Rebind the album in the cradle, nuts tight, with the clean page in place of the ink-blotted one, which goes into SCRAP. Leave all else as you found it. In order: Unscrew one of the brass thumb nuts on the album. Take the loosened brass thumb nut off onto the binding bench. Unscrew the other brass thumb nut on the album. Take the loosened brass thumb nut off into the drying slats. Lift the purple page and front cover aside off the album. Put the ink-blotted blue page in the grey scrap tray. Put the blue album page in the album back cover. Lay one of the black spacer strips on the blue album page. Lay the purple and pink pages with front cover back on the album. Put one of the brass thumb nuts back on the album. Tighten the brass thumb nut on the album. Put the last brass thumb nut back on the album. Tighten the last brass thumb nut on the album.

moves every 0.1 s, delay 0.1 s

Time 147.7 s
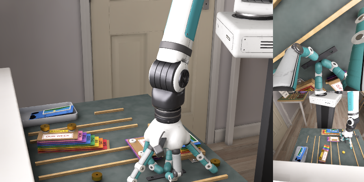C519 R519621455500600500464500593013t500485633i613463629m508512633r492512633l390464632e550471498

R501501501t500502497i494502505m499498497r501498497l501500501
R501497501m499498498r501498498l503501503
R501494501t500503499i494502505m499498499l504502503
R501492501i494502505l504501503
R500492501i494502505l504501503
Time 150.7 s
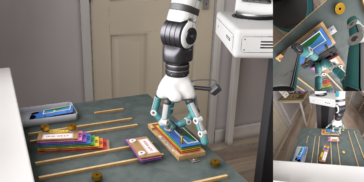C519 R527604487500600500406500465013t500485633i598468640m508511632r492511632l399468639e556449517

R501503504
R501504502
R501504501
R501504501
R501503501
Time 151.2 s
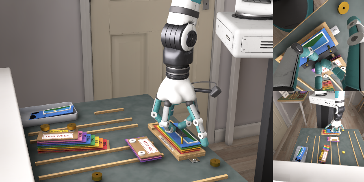C519 R528607488500600500406500465013t500485633i598468640m508511632r492511632l399468639e555450517

hold
R500501501
Rt500504497m501498500r499498500
R501501501
R501501500
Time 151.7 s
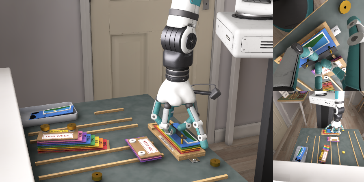C519 R528608488500600500406500465013t500485632i598468640m509512633r491512633l399468639e554451516

R501505501
R501508501
R501508501
R500506501t500502498r500498499
Rt500501500m500499500r500499500
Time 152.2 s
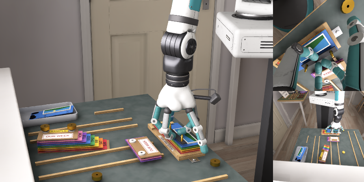C519 R528611488500600500406500465013t500486632i598468640m509512633r491512633l399468639e553453514

R501500501t500499500m500501500r500501500
Rr499501500
Rt500498500m501501500
Rt500498500m501502500r499502500
Rt500496500m502503500r498503500
hold
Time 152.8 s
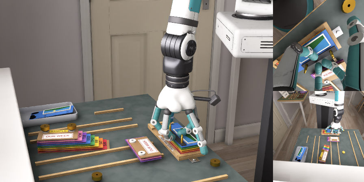C519 R528612488500600500406500465016t500484632i598468640m509513633r490513633l399468639e552454514

hold
Rm501501500
hold
hold
R501493501i504499497l497499497
R501486501i509497494l493497494
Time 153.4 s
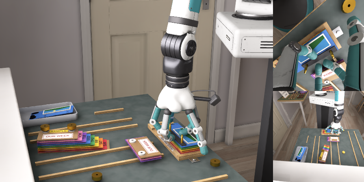C519 R528612488500600500406500465022t500481632i598468640m511516633r489515633l399468639e552454514

R500480500i510497493l491497493
R500477500i509497493l492497493
R501478501i506498495l495498495
R501483501i504499496l497499497
R500490501
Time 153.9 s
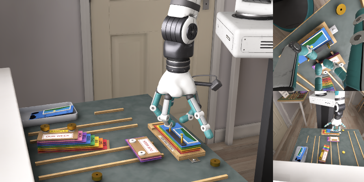C519 R528601488500600500406500465022t500481632i611464631m511516633r489515633l389464631e557447519

Ri501500499
Ri502499498
R501499500i502499498l499500500
Rt500500501i504499497
Rt500492507m505507506r495507506
Rt500473515m518524515r482524515
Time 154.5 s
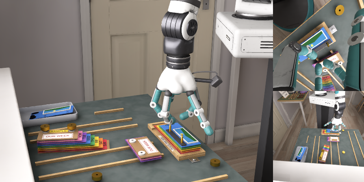C519 R528600488500600500406500465022t500481632i610464632m511516633r489515633l387463629e559445521

Rt500448515m532544515r468544515
Rt500444507m532545507r467545507
Rt500461499m522530499
Rt500479496m513517496r487518496
Rt500492498
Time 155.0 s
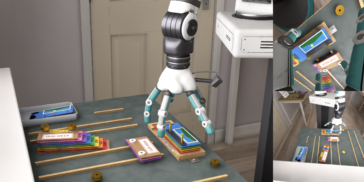C519 R528600488500600500406500465145t500418649i613463629m547565649r453564649l387463629e559445521

hold
Rt500498499
Rt500502500m499500500r501500500
R500500501t500509500m497497500r503497500
R499500501t500513500m496494500r504494500
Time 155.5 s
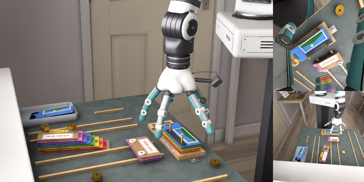C519 R528600488500600500406500465158t500410646i613463629m553572647r447573647l387463629e559445521

R498500500t500511500m495493500r505492500
R497500500t500508500m494492500r506492500
R496500500t500505500m494492499r506492499
R496501499t500504500m494492500r506492500
R495502499t500504500m494492500r506492500
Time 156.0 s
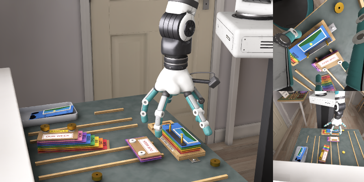C519 R526600488500600500406500465133t500427647i613463629m544561647r456561647l387463629e558446520

R493501499t500506500m494491500r506491500
R492501499500501500500t500507500m494491500r506491500
R492502499t500507500m494491500r506491500
R491502498t500507500m493491500r506491500
R490502498t500507500m493491500r507491500
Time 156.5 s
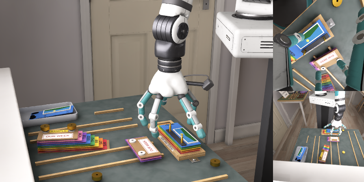C519 R522601486500600500406500466106t500436647i613463629m535548647r465548647l387463629e555448519

R489503498t500508500m493491500r507491500
R488503497t500508500m493491500r507491500
R488503497t500509500m497496500r503496500
R488503497t500510500m497496500r503496500
R489503498t500511500
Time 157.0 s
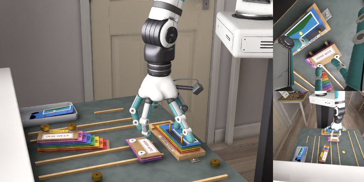C519 R515603485500600500406500466077t500448647i613463629m525535647r474536647l387463629e551451518

R490502498500501500500t500502499i499500501m497496499r503496499l501500501
R490502498t500501500i500500501m500499500r501499500l501500500
R491502498t500502500m501501500
R493502498t500504500m501501500l499500499
R494502499l498499498
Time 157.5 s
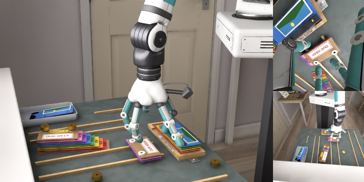C519 R509605483500600500406501467067t500456647i613463629m524533647r476533647l390464632e547455517

R495502500i501500499
R496502500l496499496
R497502500
R498502500i502499498
R499501500l497499497
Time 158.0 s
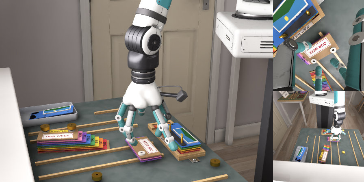C519 R506607482500600500406501467066t500459646i611464631m524533647r476533647l389464631e545457516

R501500500
R501500500
hold
hold
R501505501
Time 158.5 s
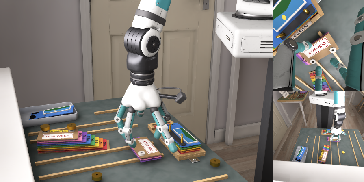C519 R505608482500600500406500467066t500459646i613463629m524533647r476533647l389464631e545458516

R501511501
R501515501
R501516501
R501513501
R501508501
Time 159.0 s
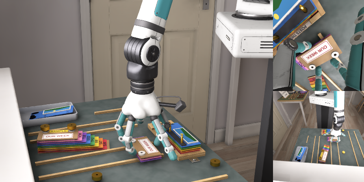C519 R505614482500600501406501467066t500459646i613463629m524533647r476533647l389464631e542462513

Rr499500500
hold
Rt500501500m500499500r500498500l499499499
Rt500505500m498496500r502495500
hold
Rt500502500m497496500r501498500l499500499
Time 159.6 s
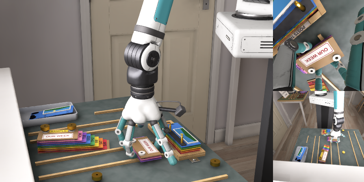C519 R505617482500600500406500467061t500461647i613463629m523531646r478531647l388463630e541464513

Rt500502499i499500501m499499500r501498499
Rt500505498i497501503m498498499r502496498l502501502
Ri494502505m499498499l504501503
R501496500t500506499i494502505m499497499r502496499l505502504
R501492500i495502504l504501503
Ri494502505
R500497501i494502505m499496499l498500499
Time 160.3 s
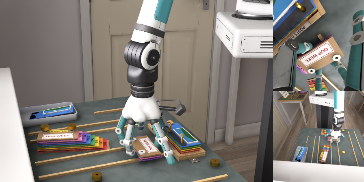C519 R506615482500600500406500467059t500462647i607465634m522531647r479530647l397466638e542463513

hold
Rt500505498i499500501
R501498501
R501493501i502499498
R501487501
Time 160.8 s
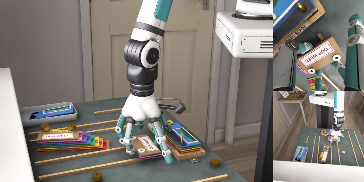C519 R505615482500600500406500467059t500462647i602467638m522531647r479530647l396467637e542462513

R502479501
R504474502
R513475505500499500500
R523479508
R532488511500499500500
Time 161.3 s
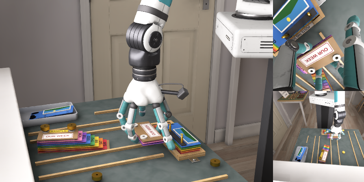C519 R508604483500600500406500466059t500462647i599467640m522531647r479530647l395466637e548454518

R538496513
R539499513500499500500
R535499512
R526499509
R517499506
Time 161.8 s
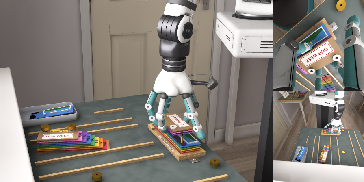C519 R527601489500600500406500465059t500462647i599467640m522530647r479530647l395466637e557446520

R509500504
hold
R500499501
Ri505499496r501495499
hold
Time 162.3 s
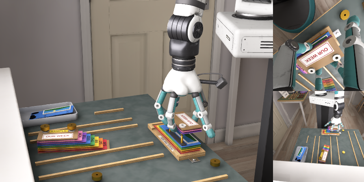C519 R531601490500600500406500465059t500462647i599467640m522530647r479530647l395466637e559445520

hold
R501502501
R501505501
R501506500
R500505500
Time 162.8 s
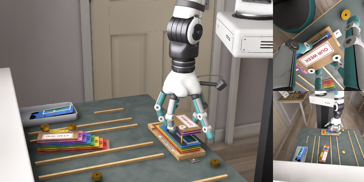C519 R531603490500600500406500465059t500462647i599468640m522530646r479530647l395466637e558446519

R500504501
R500504501
R501503501
R501501501
R501500501
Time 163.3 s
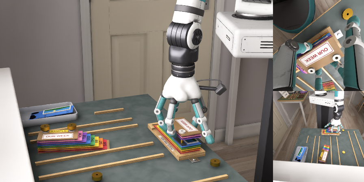C519 R531606490500600500406500465059t500462647i599468640m522530646r479530647l395466637e557448518

R501500501
R501501501
R500502501
R500504501
R501506501
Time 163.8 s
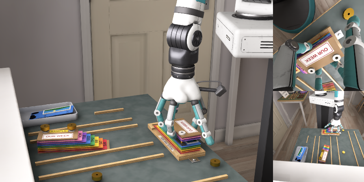C519 R531607490500600500406500465059t500462647i599468640m522530646r479530647l395466637e556449517

R501506501
R501505501t500504499i504499497m500497499r501497499
R501503501t500501500i501499499m500499500r500499500
Rt500499500i501500500m500501500r499500500
Rm500501500r499500500
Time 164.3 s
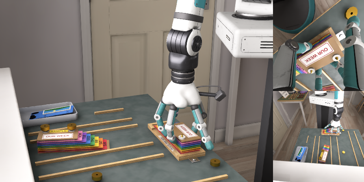C519 R531610490500600500406500465060t500461647i598468641m522531647r478530647l395466637e554451515

Rt500499500i501500499m501501500r499501500
Rt500499500m501501500
Rt500497500m502502500r498503500
Rm502502500
Ri504499498r498503500l498499498
Ri508497494m501501500l495498496
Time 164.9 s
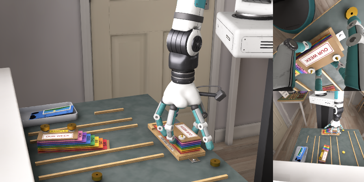C519 R531610490500600500406500465066t500458647i599468640m524533647r476533647l395466637e554451515

Ri510496492l494498495
Ri509497493l495498495
Ri506498495l496499496
Ri503499497l497499497
Ri502499498
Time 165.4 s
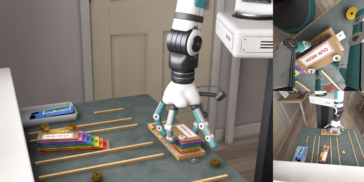C519 R531610490500600500406500465069t500457647i610464631m525534647r475535647l391465633e554451515

R500498501
R500492501
R501486501
R501480500499499500500
R502477499499495500500t500502500m499498500r502498500l498499498
